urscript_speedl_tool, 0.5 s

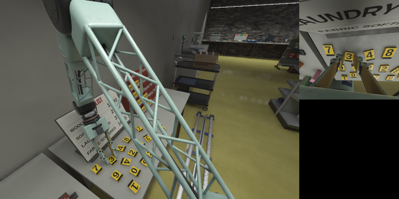R -238 658 413, 33 90 -29, 66 0 75, 38. Base. Head -23 32. Camera 689, 0 53 85, 100 0 0

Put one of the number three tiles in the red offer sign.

speedl(in_tool([-0.036, 0.054, -0.046, 0.01, 0.11, -0.02]), a=5)
rq_move(203)
set_base([0.000, 0.000, 0.000])
set_head([0.00, 0.00])
